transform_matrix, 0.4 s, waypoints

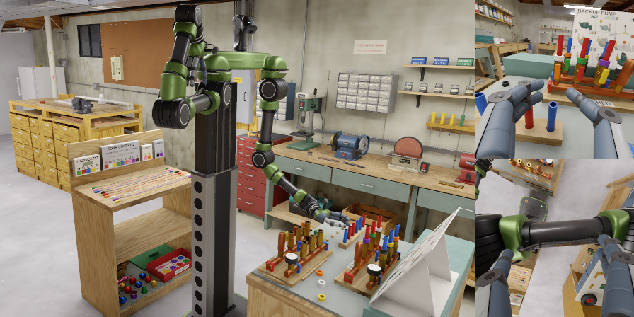R 143 -381 1643, 0 1 -100, 39 -92 0, 126, tips 0 -75 146, 12 74 147, -12 74 147. L 545 193 990, 99 7 -8, 7 -100 0, 34, tips 0 26 146, 12 -25 146, -12 -25 147. Base. Camera 1153 -1351 1733, -61 74 -27, 76 64 3
right matrix: 0.922 0.386 0.002 0.143 0.386 -0.922 0.005 -0.381 0.004 -0.004 -1.000 1.643; gripper: 0.126; thumb: 0.000 -0.075 0.146; index: 0.012 0.074 0.147; middle: -0.012 0.074 0.147
left matrix: 0.084 0.066 0.994 0.545 0.004 -0.998 0.066 0.193 0.996 -0.002 -0.084 0.990; gripper: 0.034; thumb: 0.000 0.026 0.146; index: 0.012 -0.025 0.146; middle: -0.012 -0.025 0.147
base: 0.000 0.000 0.000

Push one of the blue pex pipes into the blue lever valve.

right matrix: 0.922 0.387 0.002 0.144 0.386 -0.922 0.005 -0.381 0.003 -0.004 -1.000 1.643
left matrix: 0.087 0.065 0.994 0.545 0.005 -0.998 0.065 0.192 0.996 -0.001 -0.087 0.975; gripper: 0.016; thumb: 0.000 0.010 0.141; index: 0.012 -0.015 0.144; middle: -0.012 -0.013 0.144
